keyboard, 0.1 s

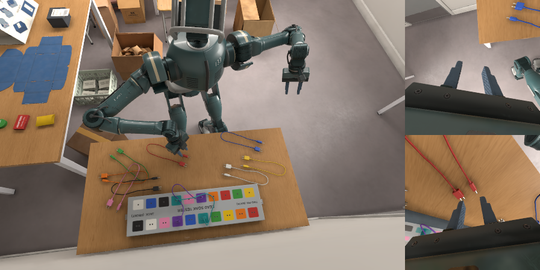R -60 961 334, 23 96 -15, 58 -2 81, 32. L 481 788 597, 25 93 -28, -93 31 20, 42. Base. Camera 1045, 4 91 41, 100 -4 0

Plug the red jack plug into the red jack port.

R> f4 q4 j1
